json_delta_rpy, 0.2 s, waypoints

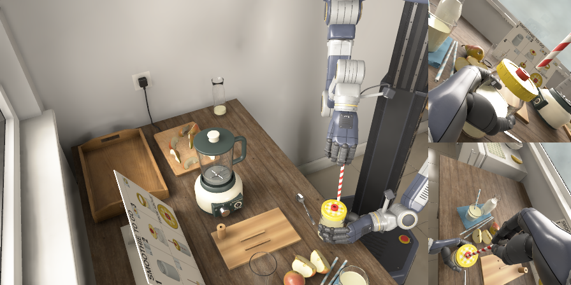R 468 -5 331, 0 0 -100, 92 39 0, 0, tips 15 39 124, 21 52 125, 4 55 126, -12 48 122, -28 50 109. L 475 -26 63, 12 -98 -17, -99 -11 -7, 56, tips 19 -11 124, 20 -83 124, 4 -82 125, -13 -85 122, -28 -91 109. Base. Camera 1275 222 1067, -58 -50 -64, -60 80 -7

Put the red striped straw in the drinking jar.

{"right": {"position": {"x": 0.5, "y": -0.4, "z": 0.4}, "rotation": {"roll": 0.0, "pitch": 0.0, "yaw": 0.5}, "thumb": {"thumb_x": -0.3, "thumb_y": 1.5, "thumb_z": -0.2}, "index": {"index_x": -0.1, "index_y": -0.2, "index_z": 0.5}, "middle": {"middle_x": 0.2, "middle_y": -1.5, "middle_z": -0.6}, "ring": {"ring_x": 0.0, "ring_y": -0.1, "ring_z": -0.7}}, "left": {"position": {"x": 0.0, "y": 0.0, "z": 0.5}, "rotation": {"roll": 0.1, "pitch": 0.0, "yaw": 0.0}, "grip": 0.43, "thumb": {"thumb_x": 0.3, "thumb_y": -45.1, "thumb_z": -12.1}, "index": {"index_x": 0.5, "index_y": 22.9, "index_z": -2.6}, "middle": {"middle_x": 0.7, "middle_y": 13.5, "middle_z": -3.1}, "ring": {"ring_x": 0.8, "ring_y": 5.4, "ring_z": -0.7}, "little": {"little_x": 0.7, "little_y": 3.0, "little_z": 0.9}}}
